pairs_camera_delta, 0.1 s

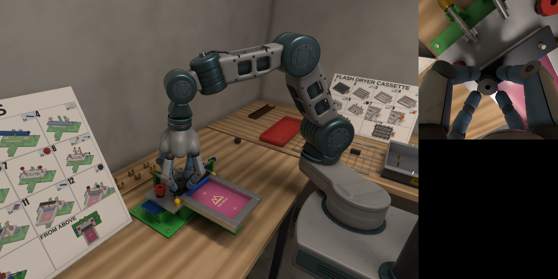R -80 110 727, -4 90 44, 89 23 -39, 41, tips 0 -30 158, 30 0 158, 0 31 158, -30 0 157. Base. Camera 551, 5 -90 -44

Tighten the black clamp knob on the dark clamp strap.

position x=+0 y=+1 z=+1 rotation rx=+1.0 ry=-17.2 rz=-8.5 grip=-10 thumb thumb_x=+0 thumb_y=+5 thumb_z=+0 index index_x=-6 index_y=+0 index_z=+0 middle middle_x=+0 middle_y=-6 middle_z=+0 ring ring_x=+5 ring_y=+0 ring_z=+0 | base forward=+0 left=+0 turn_left=+0.0
